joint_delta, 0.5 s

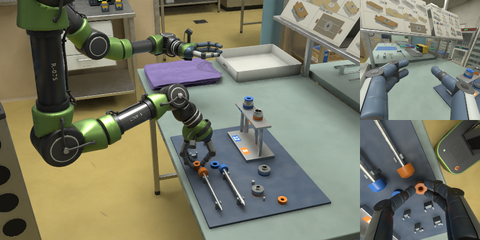R joints -7 -14 111 -29 -69 -132, 429 -228 37, 0 0 -100, -79 61 0, 15, tips 0 -17 144, 12 16 147, -12 15 146. L joints 9 28 56 90 -93 -6, 733 101 242, 72 -70 0, -70 -72 0, 45, tips 0 32 145, 12 -31 146, -12 -31 146. Torso joints 738. Base. Camera -81 -1025 735, 43 75 -50, 86 -51 -2

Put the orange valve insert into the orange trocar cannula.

R514555570530397419485t500512495i500489496m500491497 L500501498500500499501t500499500i500500500m500500500 B500500500
